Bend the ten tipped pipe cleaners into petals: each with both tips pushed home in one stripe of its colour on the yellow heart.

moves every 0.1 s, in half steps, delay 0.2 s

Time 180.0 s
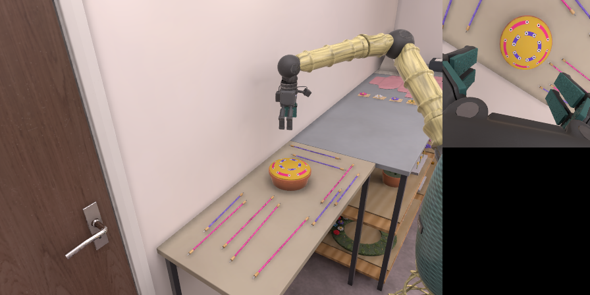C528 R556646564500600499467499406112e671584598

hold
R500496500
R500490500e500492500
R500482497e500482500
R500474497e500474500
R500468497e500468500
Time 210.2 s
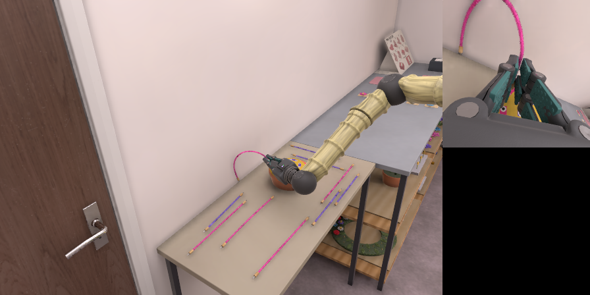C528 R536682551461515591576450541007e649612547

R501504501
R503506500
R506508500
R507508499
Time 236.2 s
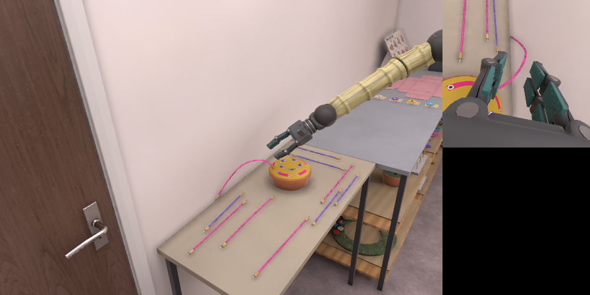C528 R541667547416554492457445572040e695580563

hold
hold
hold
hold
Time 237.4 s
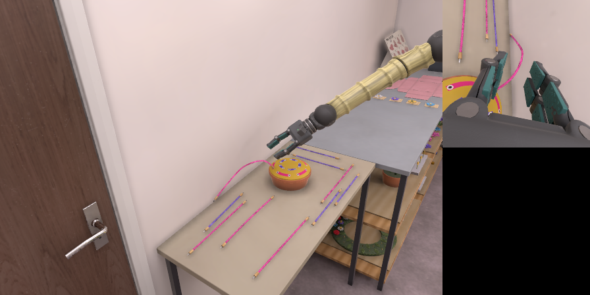C528 R541667547416554492457445572040e695580563

R491476494511506491520
R480450492521512481500
R472430486529514476500
R466424483534516471500
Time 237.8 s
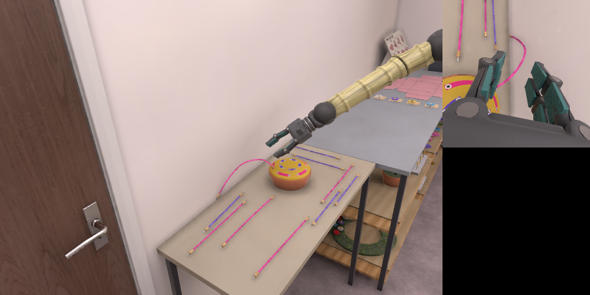C528 R540662547420560500456443569061e693576562

R460430483536518466500
R456448485538518464500
R452482486534516466500
R448520488529514467500e371472449
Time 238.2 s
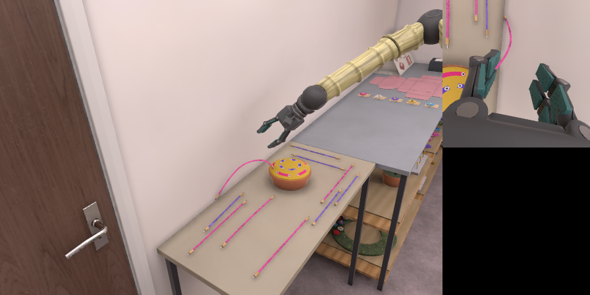C528 R531648544438574526450437559060e674557556

R443556489525512471500e366500445
R443582492522512474500e366526442
R449580492518510479500e389536448
R459566491513506484500
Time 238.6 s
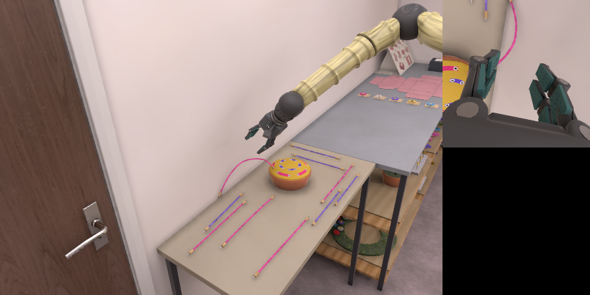C528 R520658542458579545441439553060e645556545

R472546495508504491500
R482530496504502496500
R491514497
hold
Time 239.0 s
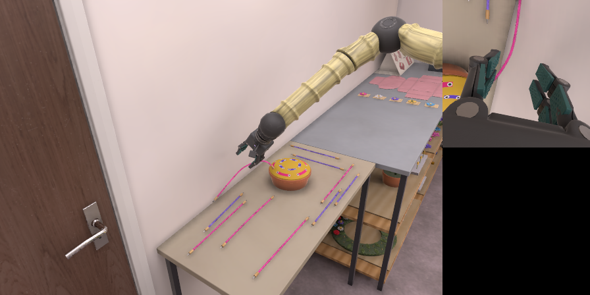C528 R513669541467579551438440551060e632562538

hold
hold
hold
hold
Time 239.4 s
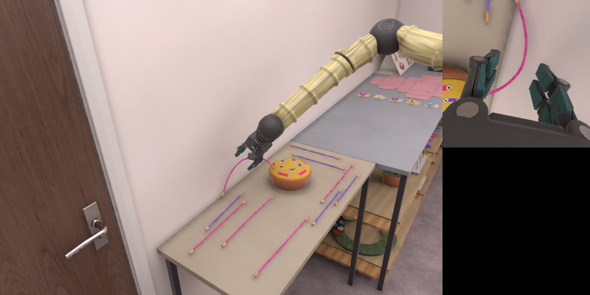C528 R512670541466579551438440551060e631563538

hold
hold
hold
hold
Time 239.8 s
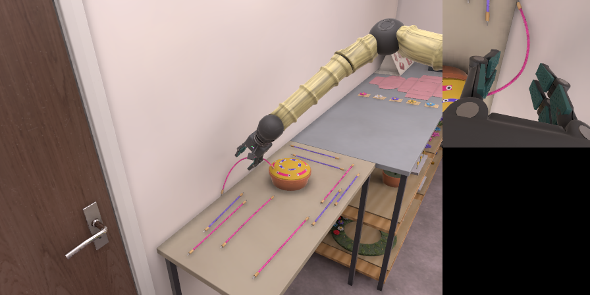C528 R512670541466579551438440551060e631563538

hold
hold
hold
hold
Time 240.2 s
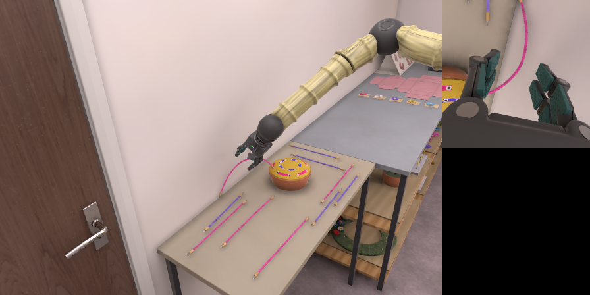C528 R512670541466579551438440551060e631563538

hold
hold
hold
hold
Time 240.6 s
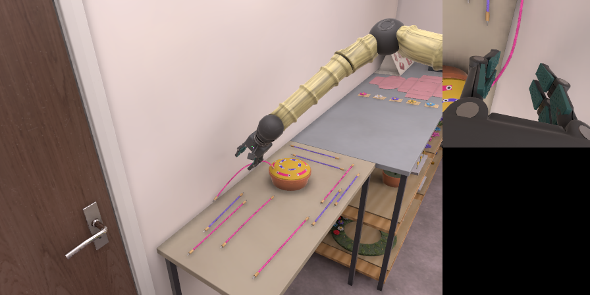C528 R512670541466579551438440551060e631563538

hold
hold
hold
hold
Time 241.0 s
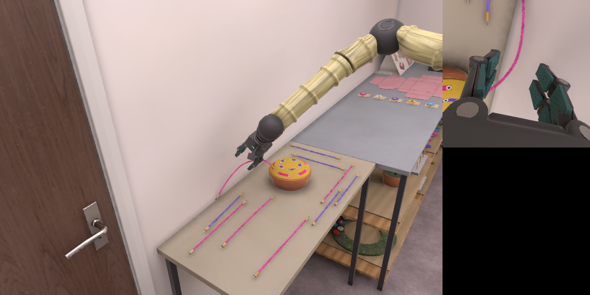C528 R512670541466579551438440551060e631563538

hold
hold
hold
hold
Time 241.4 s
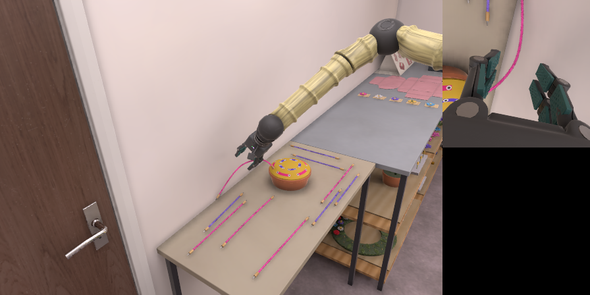C528 R512670541466579551438440551060e631563538

hold
hold
hold
hold
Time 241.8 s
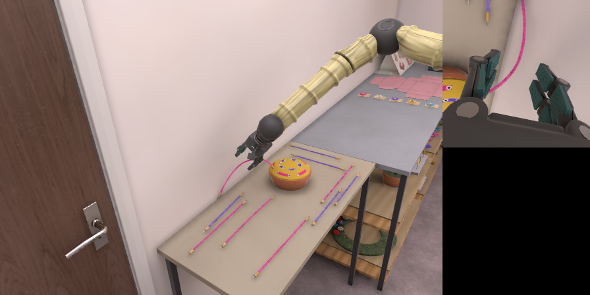C528 R512670541466579551438440551060e631563538

hold
hold
hold
hold
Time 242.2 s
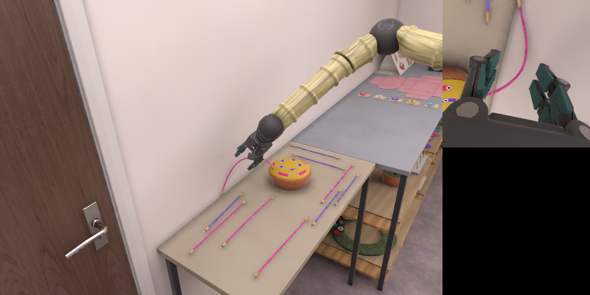C528 R512670541466579551438440551060e631563538

hold
hold
hold
hold
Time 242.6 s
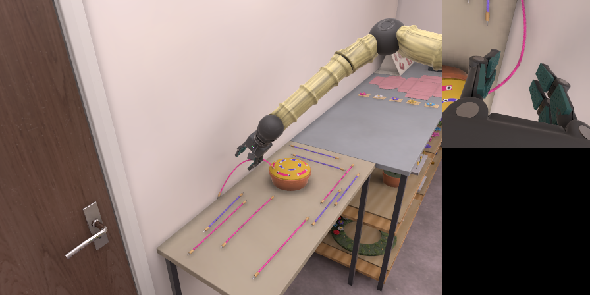C528 R512670541466579551438440551060e631563538

hold
hold
hold
hold
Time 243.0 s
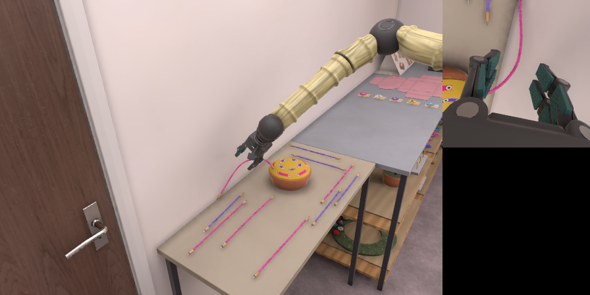C528 R512670541466579551438440551060e631563538

hold
R499504501499502499488
R493518510490510493500
R485534521480520486484
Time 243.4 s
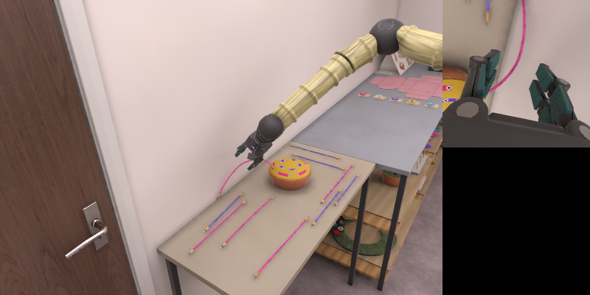C528 R512670541467579551438441551056e631563538

R479544527474526483500
R480546526473526482500
R486534520477520486500
R492520514486514492500
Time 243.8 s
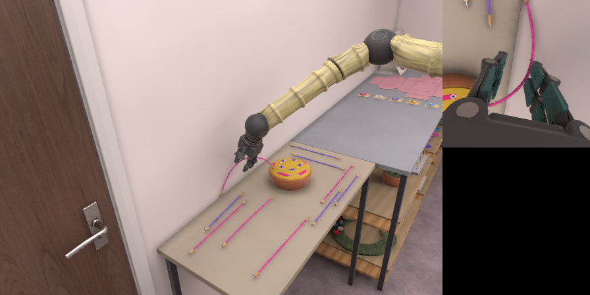C528 R508679546485591540443459571040e624573534

R496508507493508496500
R500504500
hold
R500498500
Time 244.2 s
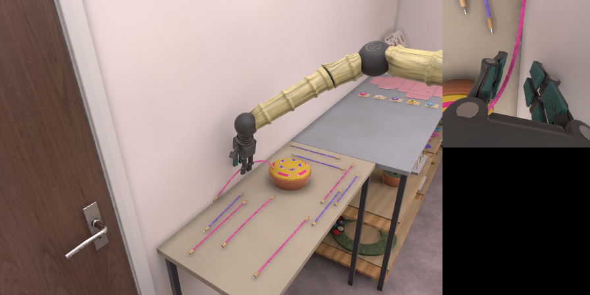C528 R507682548492594534446468578040e621578532

hold
hold
hold
hold
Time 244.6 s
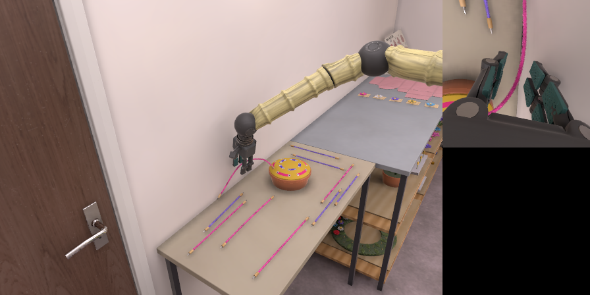C528 R507682549492594534446467578040e621578532

hold
hold
hold
hold
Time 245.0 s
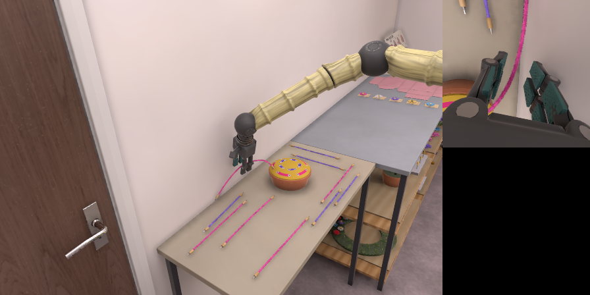C528 R507682549492594534446467578040e621578532

hold
hold
hold
hold
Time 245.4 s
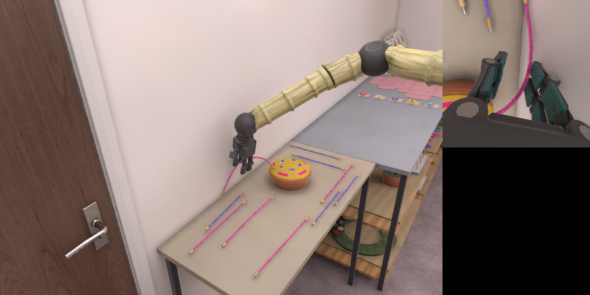C528 R507682549492594534446467578040e621578532

hold
hold
hold
hold
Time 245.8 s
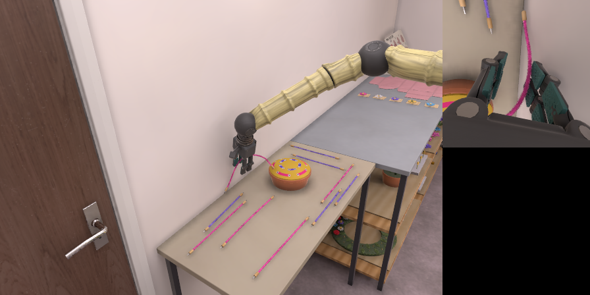C528 R507682549492594534446467578040e621578532

hold
hold
hold
hold
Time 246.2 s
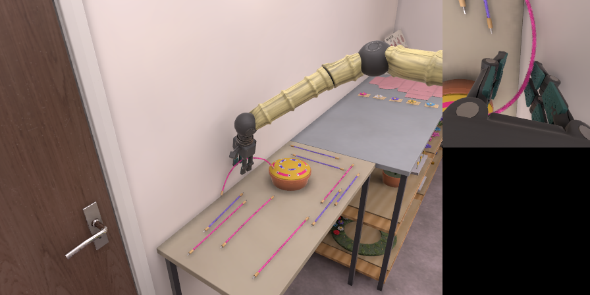C528 R507682549492594534446467578040e621578532

hold
hold
hold
hold
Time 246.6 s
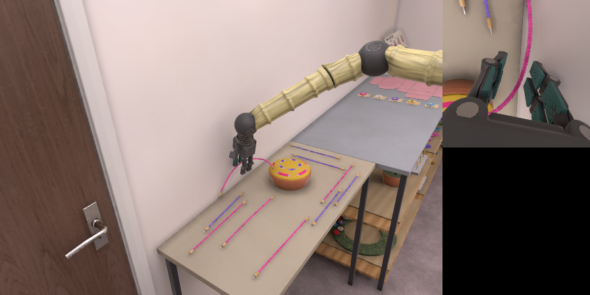C528 R507682549492594534446467578040e621578532

hold
hold
hold
hold
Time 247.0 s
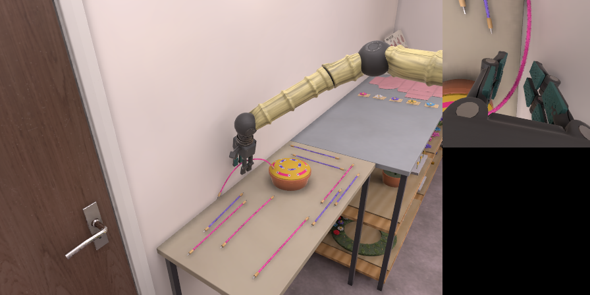C528 R507682549492594534446467578040e621578532

hold
hold
hold
hold
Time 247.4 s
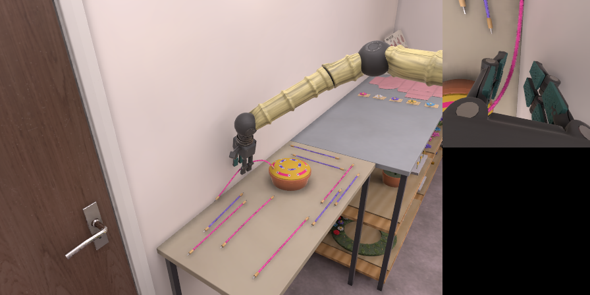C528 R507682549492594534446467578040e621578532

hold
hold
hold
hold
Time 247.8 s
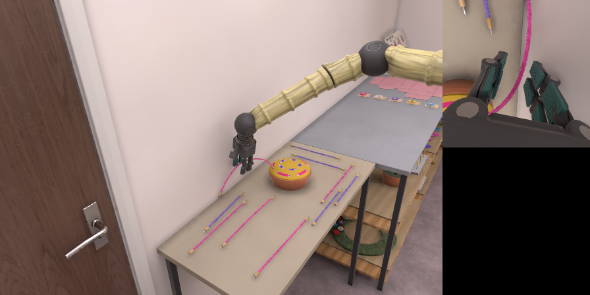C528 R507682549492594534446467578040e621578532

hold
hold
hold
hold
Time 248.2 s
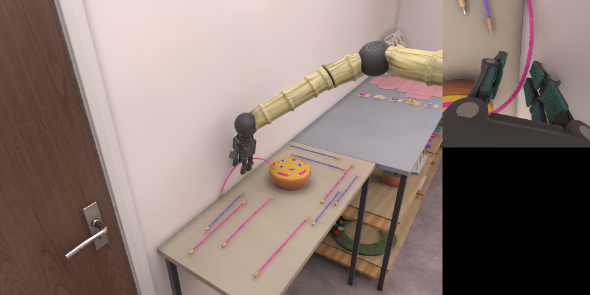C528 R507682549492594534446467578040e621578532

hold
hold
hold
hold
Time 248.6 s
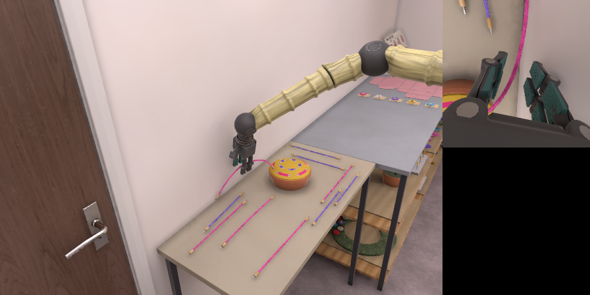C528 R507682549492594534446467578040e621578532

hold
hold
hold
hold
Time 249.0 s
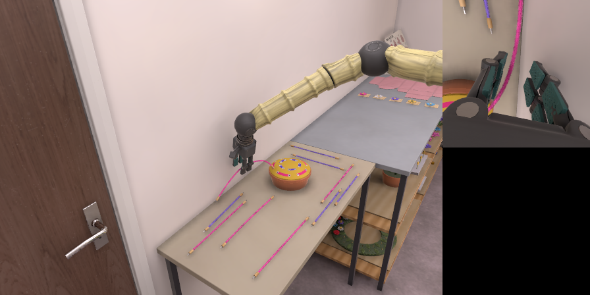C528 R507682549492594534446467578040e621578532

R499508507496496507489
R496514513493490513482
R497514511502484516500
R496510501512476517495
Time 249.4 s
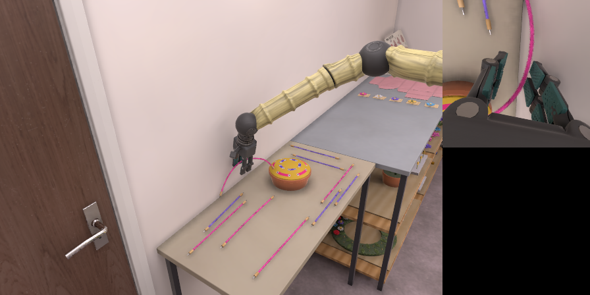C528 R507684551484594531444465576021e624580535

R493506487520468514500
R491504477521464507500
R486510469510470493500
R481520462497476477500
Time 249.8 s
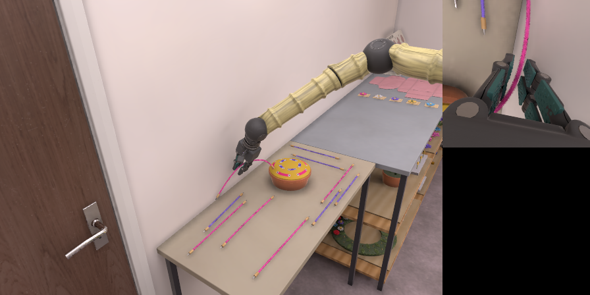C528 R505686547470588538431453555019e627577537

R475526459493482470500
R477526461495486470500
R477528461498488473500
R477530463501490476500
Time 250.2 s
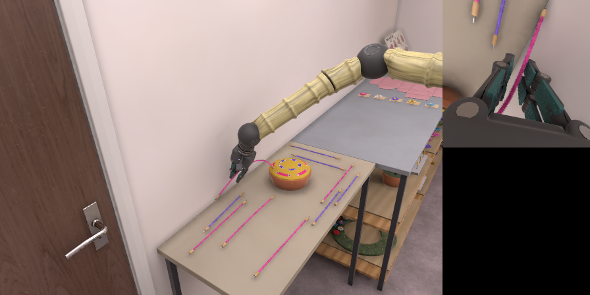C528 R501691540483593531418469547019e618582529

R476532465501490479500
R477532469504490482500
R481526476505492486500
R487516485504494490500
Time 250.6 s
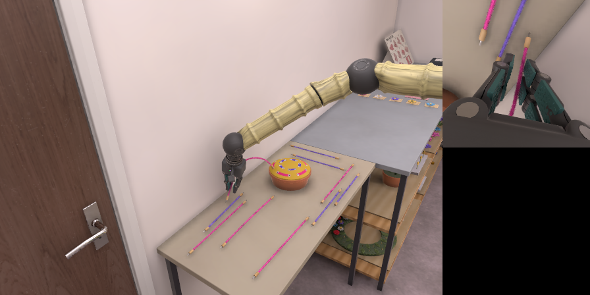C528 R495698533496595531410483540019e606591517

R494506492
hold
hold
hold
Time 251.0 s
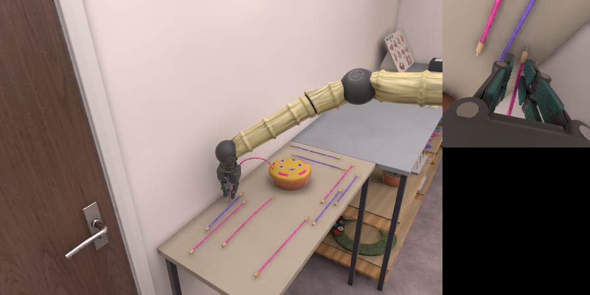C528 R493700530500595532408487538019e602594512

R500500500
R500502500
R500510503500502500500
R500518506500504500500
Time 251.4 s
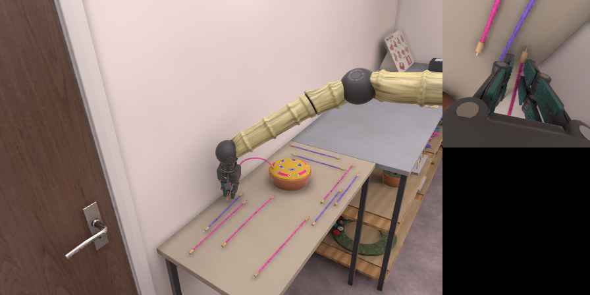C528 R493700530500595532408487538019e602594512

R501518507
R501514504500502503500
hold
hold
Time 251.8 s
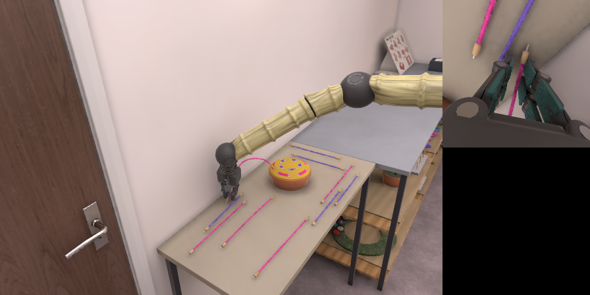C528 R494704532499595532409486540019e602597511

R500500500
R500500500500500500481
hold
hold
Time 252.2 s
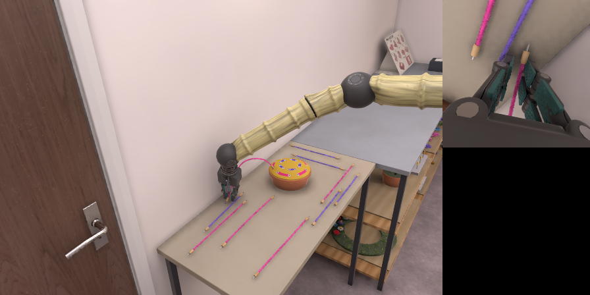C528 R494704532499595532409486540019e602597511

hold
hold
hold
hold
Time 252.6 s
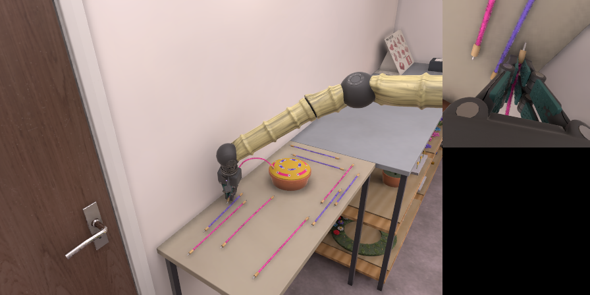C528 R494704532499595532409486540007e602597511

hold
R500500500500500500510
R500500500500500500508
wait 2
R500500497
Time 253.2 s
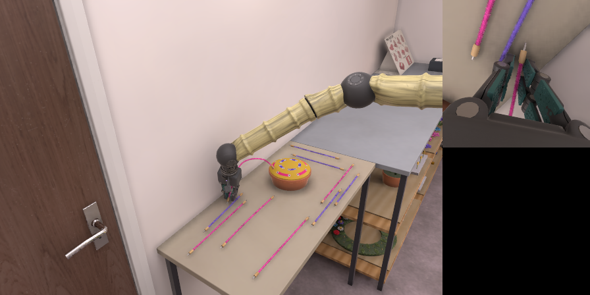C528 R494704532499595532409486540015e602597511

R499502493500502500500
R499502493500502500485
R499500496
hold
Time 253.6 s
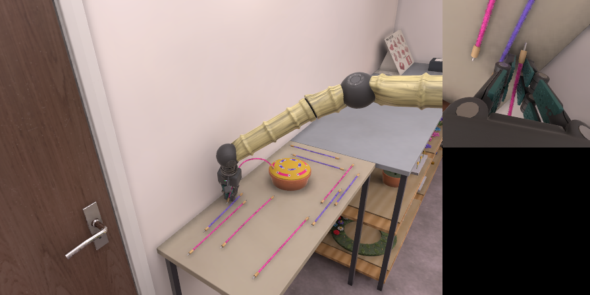C528 R493704531499595532410486541011e602597511

hold
hold
hold
R500500500500500500510
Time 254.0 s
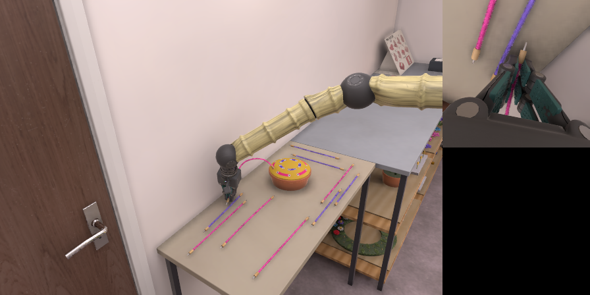C528 R493704531499595532410486541006e602597511

R500500500500500500508
hold
hold
R499498496500502500500
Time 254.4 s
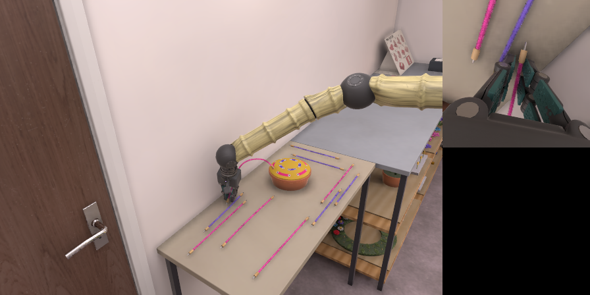C528 R493704531499595532410486541015e602597510

R497498492500504500500
R497500492501504501485
hold
hold
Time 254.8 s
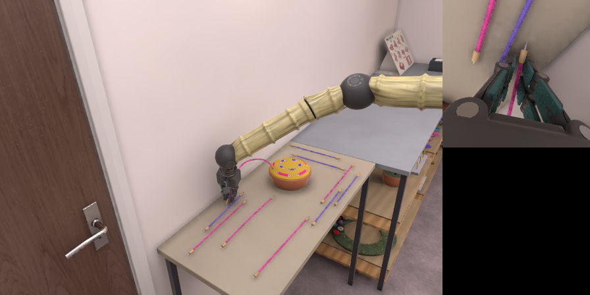C528 R493704530500595532411485543008e601597510

hold
hold
hold
R500498500500500500534
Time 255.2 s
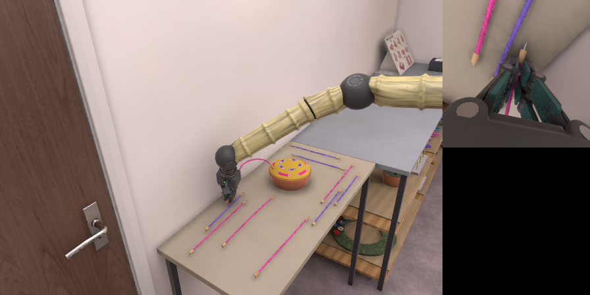C528 R493704530500595533411485543006e601597510

hold
hold
hold
R501490496500498500508
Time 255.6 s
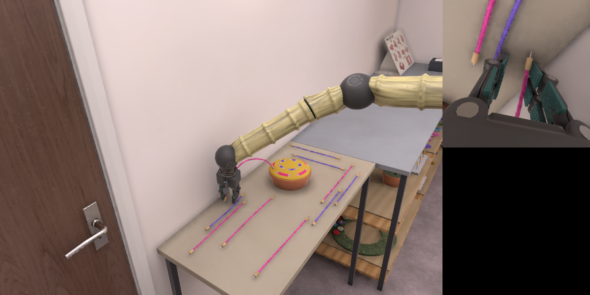C528 R493704530500595533411485543040e601597510

R504472487501496504500
R507452482506488508511
R515442479510478515500
R520446477513472521500
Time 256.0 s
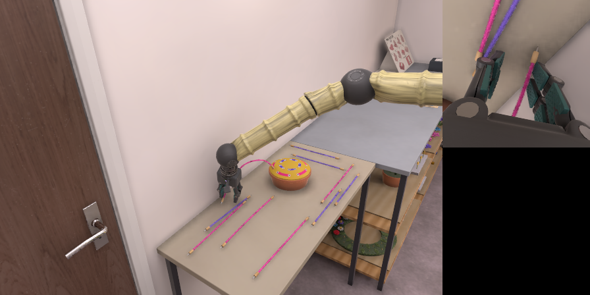C528 R493699527495594535409481538060e603590514

R520458480514470522500
R515472484513476518500
R510484490509484511500
R506492494503490506500
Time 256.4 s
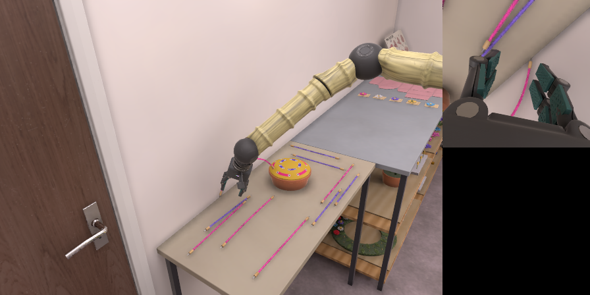C528 R497689523473587541408464516060e611575523

hold
R500500500
R500500500500500500500
hold
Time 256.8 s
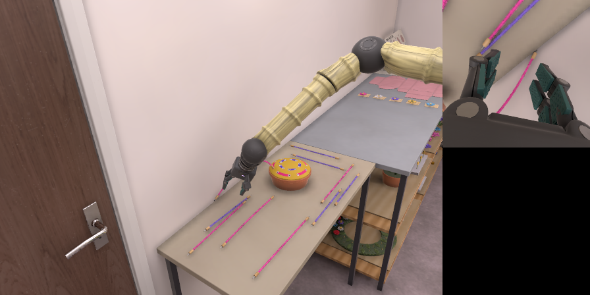C528 R498688522469586541409461511060e613573524

R500500500
hold
hold
hold
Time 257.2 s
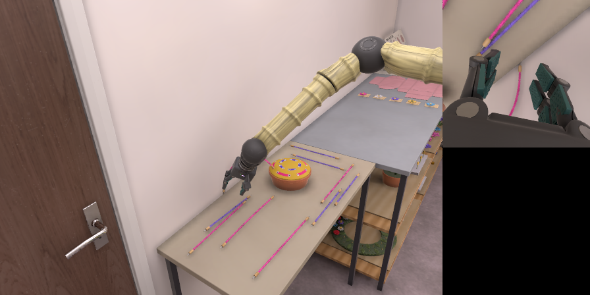C528 R498688522469585541409461511060e613573524

hold
hold
hold
hold
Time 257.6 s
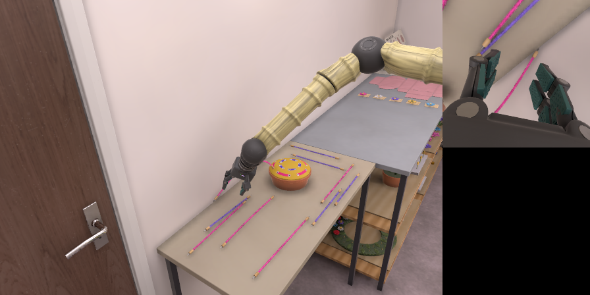C528 R498688522469586541409461511060e613573524

hold
hold
hold
hold
